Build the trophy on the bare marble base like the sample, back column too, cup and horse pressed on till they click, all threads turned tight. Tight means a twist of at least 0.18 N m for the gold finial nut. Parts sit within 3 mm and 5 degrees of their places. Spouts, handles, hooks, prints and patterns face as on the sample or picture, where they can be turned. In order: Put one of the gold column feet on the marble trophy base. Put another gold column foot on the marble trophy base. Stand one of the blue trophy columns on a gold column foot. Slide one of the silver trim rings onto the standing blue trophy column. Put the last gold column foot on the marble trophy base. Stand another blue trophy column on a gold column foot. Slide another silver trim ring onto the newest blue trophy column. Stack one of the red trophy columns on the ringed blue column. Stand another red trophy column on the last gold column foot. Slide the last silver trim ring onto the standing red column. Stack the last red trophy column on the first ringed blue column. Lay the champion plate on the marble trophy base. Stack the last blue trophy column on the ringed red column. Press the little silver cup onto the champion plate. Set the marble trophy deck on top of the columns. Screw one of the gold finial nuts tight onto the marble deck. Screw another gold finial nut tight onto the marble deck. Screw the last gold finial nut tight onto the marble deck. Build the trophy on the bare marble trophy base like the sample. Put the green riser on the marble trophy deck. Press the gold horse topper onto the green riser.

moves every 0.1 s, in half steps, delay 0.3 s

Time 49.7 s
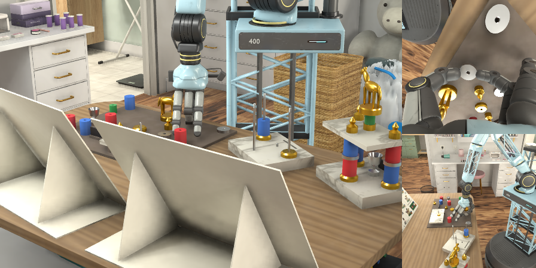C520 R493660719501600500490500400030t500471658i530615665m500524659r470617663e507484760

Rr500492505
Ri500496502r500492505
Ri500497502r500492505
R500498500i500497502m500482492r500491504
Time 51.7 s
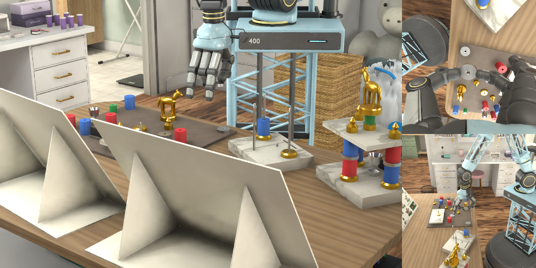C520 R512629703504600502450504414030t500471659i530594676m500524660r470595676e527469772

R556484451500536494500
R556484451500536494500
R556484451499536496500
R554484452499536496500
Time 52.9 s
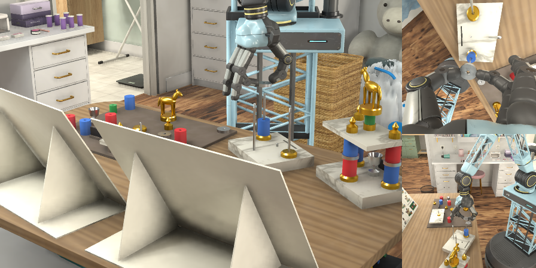C520 R542622678512599498407510465030t500471659i530594676m500524660r470595676e541471761

hold
hold
hold
R498504501503500500500
R500508503504502502500
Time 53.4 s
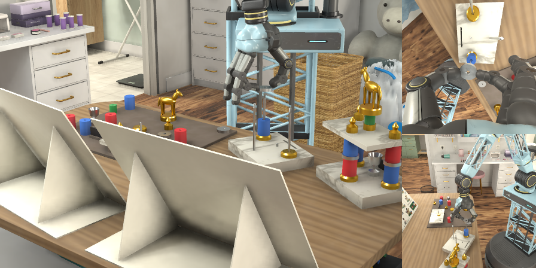C520 R543625677512599497407511466030t500471659i530594676m500524660r470595676e541472759

R498512501504502502500
R498514501504500502500t500513493m500483493
R498514501
R500512500
Rt500514492m500482492
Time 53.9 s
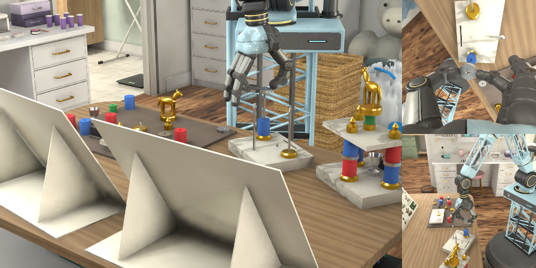C520 R543627678512599499406511467030t500471659i530594676m500524660r470595676e541473758

hold
hold
R500510500
R500526500
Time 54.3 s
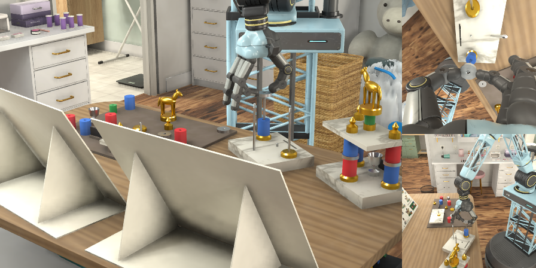C520 R543629678511599501406511467029t500472658i530594676m500524660r470595676e541474756

R500550500
R500564500
R498562501
R498550501t500511495m500485494
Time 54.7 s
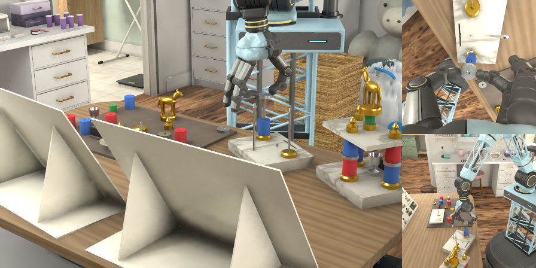C520 R543631678511599501406511467029t500472658i530594676m500524660r470595676e540475755

R498534501t500504498m500495498
R498522501t500499500m500500501
Rm500501500
R498500501t500499500m500501500
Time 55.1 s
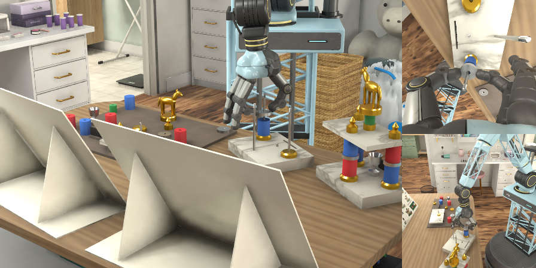C520 R543643678511599501406511467029t500472658i530594676m500524660r470595676e538481747

Rt500499500m500502500
Rt500496500m500504500
Rt500492501i500510495m500507500r500510495
Rt500493500i500519489m500508500r500517491
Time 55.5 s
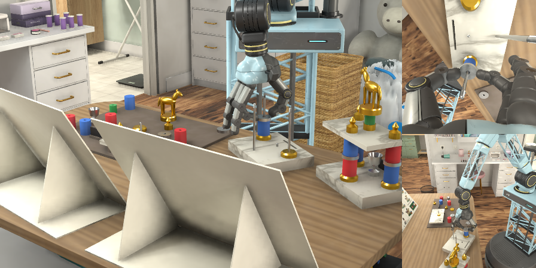C520 R543646678511599501406511467031t500471658i530594676m500525660r470595676e538482745

Rt500496500i500520488m500505500r500517490
Ri500518488r500516489
R500496500i500513491r500513490
R501486502i500508494r500510492
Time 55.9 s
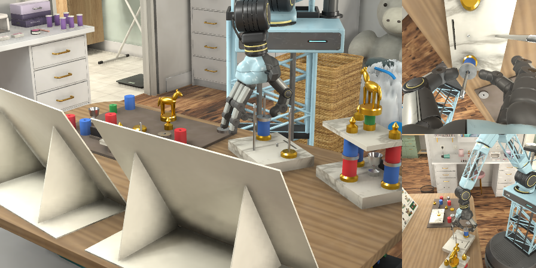C520 R542646678511599501406511467041t500466658i530599674m500530661r470600674e538482745

R498474504500502500500t500499501i500504497m500502501r500506495e497486521
R489462518498508501500
R475456535498516501500t500499501i500501499r500502498
R460466557501524502500
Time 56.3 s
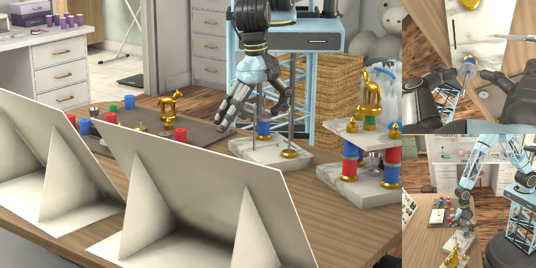C520 R542645678511599501406511467047t500463658i530623659m500534661r470621660e538481746

R444482570501532502500
R433492569501538502500i500502498
R428490563501540504500
R424488553503538503500
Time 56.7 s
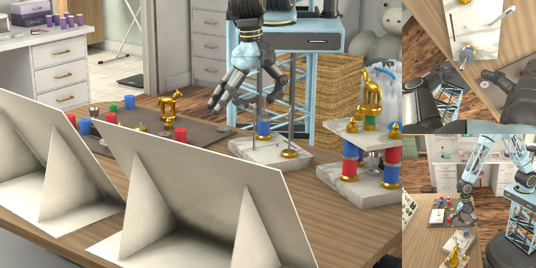C520 R538637685510599499403509477050t500462659i530623658m500535661r470624657e538475755

R422486545503538503500
R417486539503538503500
R416486531503538503500
R415486527503538503500
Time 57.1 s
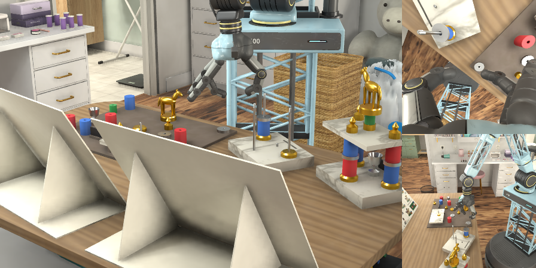C520 R523635697508600497400508504050t500462659i530623659m500535662r470624657e537471764

R412488524503538503500
R412490521503538503500
R411498520504538505500
R410510518504538505500e470516484
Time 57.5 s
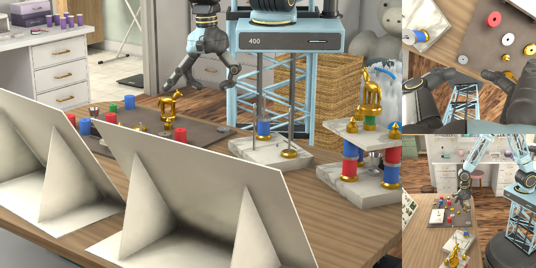C520 R505632704505600496405506532050t500462659i530623659m500535662r470624657e535469768

R411520517503538503500
R407528512503538503500
R407534510503538503500
R407542507503538503500
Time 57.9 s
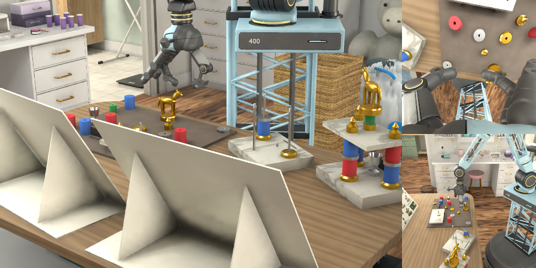C520 R487632708502600498418503557050t500462659i530623659m500535662r470624657e530471766

R410548507503538503500
R425552505501530502500
R443550502501522502500
R469540501501512502500
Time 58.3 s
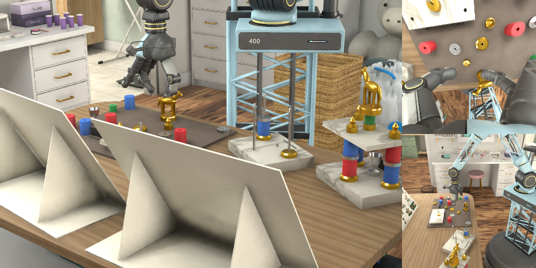C520 R467639710501600499436501577050t500462659i530623659m500535662r470624657e521478759

R490528501
R500514500
R501504502498500501500
hold
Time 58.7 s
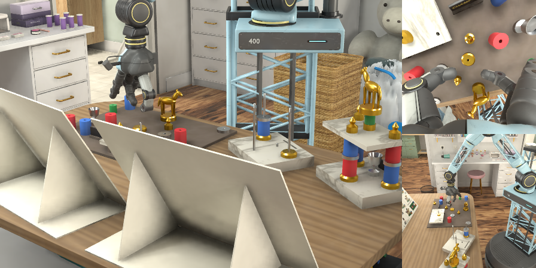C520 R455649711501600501451500587050t500462659i530623659m500535662r470624657e513487751

hold
hold
hold
R500510497
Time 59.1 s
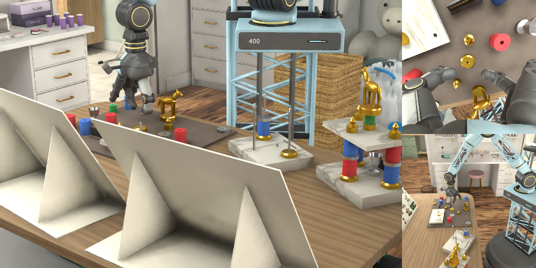C520 R455651711500600500451500587050t500462659i530623659m500535662r470624657e512488750

R502522496
R502540496
R500548497
R500548500
R500540500t500502499i500502498m500498499
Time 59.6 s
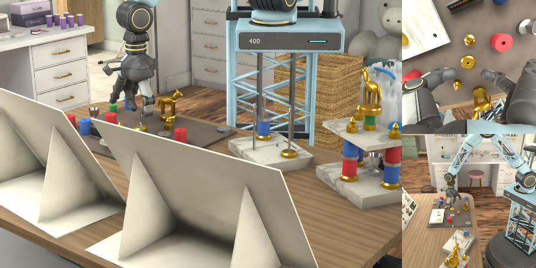C520 R455653710500600500451500587050t500462659i530623659m500535662r470624657e511489749

R501530502t500505499m500495499
R500520500t500505499
R500510500
Rm500495499
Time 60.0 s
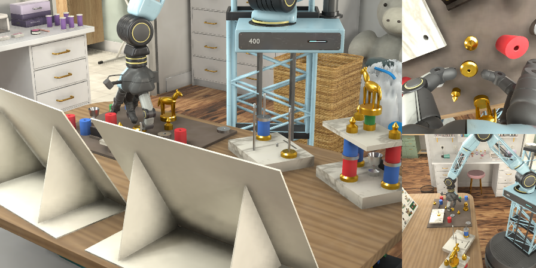C520 R455662710500600501451500587049t500463659i530623659m500535661r470624657e507495745

Rt500504500m500495500
Rt500506500m500495500
Rt500502500m500499500
Rt500503498i500501499m500493497r500498502
